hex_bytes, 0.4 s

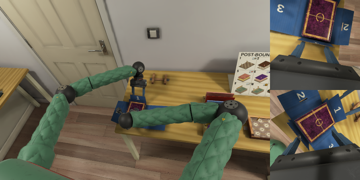R -170 999 539, 3 85 52, 52 -46 72, 110. L -137 1028 740, -13 87 -48, -96 0 26, 66. Base. Camera 1098, -12 79 60, 99 16 0

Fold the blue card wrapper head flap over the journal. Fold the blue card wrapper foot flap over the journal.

8C497296AA2397C5DA0039607F59057F68F57FD656800800800
